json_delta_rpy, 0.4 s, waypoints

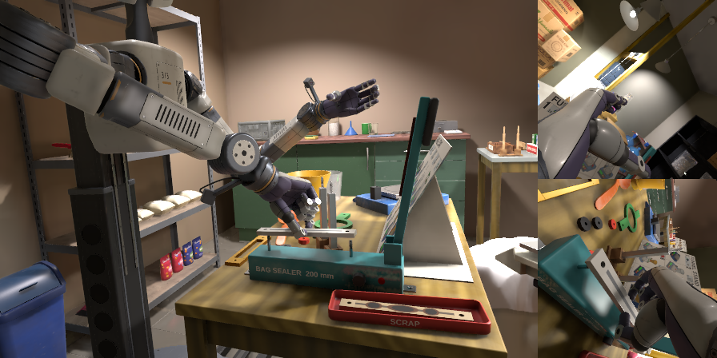R 513 -287 95, 56 -11 -82, 19 98 0, 11, tips 18 28 107, 18 64 108, 7 45 63, -10 43 56, -22 42 51. L 608 51 380, 11 -99 12, -97 -14 -22, 96, tips 15 12 123, 21 -106 124, 4 -106 125, -13 -107 122, -28 -104 102. Base. Camera 572 -985 317, -19 97 -16, 98 18 -6

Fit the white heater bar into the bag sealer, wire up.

{"right": {"position": {"x": 3.8, "y": 3.9, "z": -1.4}, "rotation": {"roll": 0.1, "pitch": -0.2, "yaw": 0.0}, "grip": 0.00, "thumb": {"thumb_x": 0.1, "thumb_y": 9.9, "thumb_z": -5.0}, "index": {"index_x": 1.6, "index_y": -11.0, "index_z": -5.1}, "middle": {"middle_x": 0.0, "middle_y": 0.0, "middle_z": -0.1}, "ring": {"ring_x": -0.1, "ring_y": 0.3, "ring_z": -0.1}, "little": {"little_x": 0.4, "little_y": 0.0, "little_z": -0.1}}, "left": {"position": {"x": -0.6, "y": -0.2, "z": 0.3}}, "base": {"forward": 0.0, "left": -0.1, "turn_left": 0.0}}
